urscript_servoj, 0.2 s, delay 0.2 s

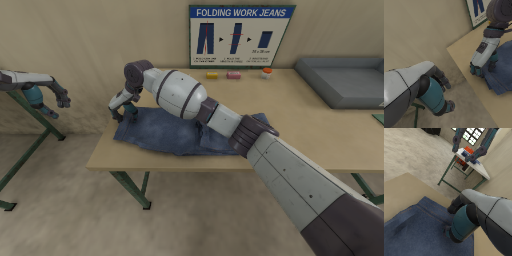R joints 94 1 -63 76 69 -73 -26, 715 295 821, 1 -3 -100, 1 100 -3, 26, tips 22 38 151, 30 83 155, 6 86 154. L joints 64 91 -29 121 71 -60 35, 632 477 966, 0 0 -100, -100 1 0, 36, tips 21 -30 153, 30 -86 155, 6 -86 154. Torso joints 363. Base. Head 0 49. Camera 235 0 1311, 66 0 -75, 0 -100 0
servoj([1.6330, 0.0136, -1.1036, 1.3270, 1.2097, -1.2793, -0.4624]) # right
rq_move(198) # right
set_thumb([0.022, 0.038, 0.151]) # right
set_index([0.030, 0.083, 0.155]) # right
set_middle([0.006, 0.086, 0.154]) # right
servoj([1.1144, 1.5879, -0.5146, 2.1077, 1.2468, -1.0434, 0.6161]) # left
rq_move(178) # left
set_thumb([0.021, -0.030, 0.153]) # left
set_index([0.030, -0.086, 0.155]) # left
set_middle([0.006, -0.086, 0.154]) # left
set_torso([0.363])
set_base([0.000, 0.000, 0.0000])
set_head([0.0005, 0.8486])

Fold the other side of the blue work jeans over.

servoj([1.6262, 0.0238, -1.1032, 1.3318, 1.2109, -1.2796, -0.4688]) # right
rq_move(255) # right
set_thumb([0.024, 0.058, 0.146]) # right
set_index([0.030, 0.067, 0.150]) # right
set_middle([0.006, 0.075, 0.151]) # right
servoj([1.1147, 1.5859, -0.5142, 2.1059, 1.2468, -1.0449, 0.6145]) # left
set_index([0.030, -0.086, 0.154]) # left
set_middle([0.006, -0.087, 0.154]) # left
set_base([0.000, 0.000, -0.0004])
